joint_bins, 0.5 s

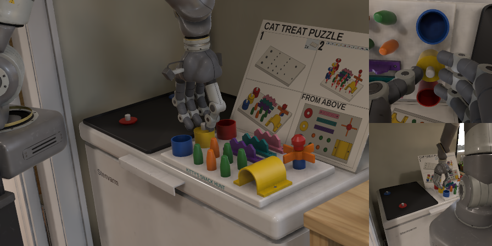R joints 46 19 9 120 -17 48 -116, 413 -283 83, 0 0 -100, 36 93 0, 23, tips 0 -24 176, 30 18 177, 0 23 178, -30 18 177. Torso joints 743. Base. Camera -755 -1031 591, 77 53 -35, 54 -84 -9

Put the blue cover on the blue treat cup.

101 127 137 113 121 146 153 40 128 127 128 128 131 129 128 127 128 128 131 129 128 128 128 128
